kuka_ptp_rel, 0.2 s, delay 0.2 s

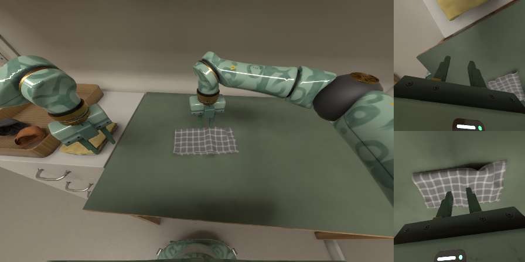R joints 102 15 -91 84 -125 107 27, 540 -33 878, -1 0 -100, 14 -99 0, 30. L joints 128 66 -115 125 -113 99 -108, 424 293 910, -1 -1 -100, 72 -69 -1, 40. Torso joints 225. Base. Head 0 50. Camera 194 1 1253, 64 0 -77, 0 -100 0

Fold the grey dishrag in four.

R: PTP_REL {A1 0.10, A2 -0.35, A3 -0.06, A4 -0.13, A5 -0.06, A6 0.14, A7 0.15}
L: PTP_REL {A1 0.06, A2 0.49, A3 -0.11, A4 0.07, A5 -0.07, A6 -0.04, A7 -0.37}
SET_base({forward 0.0, left 1.2, turn_left 0.37})
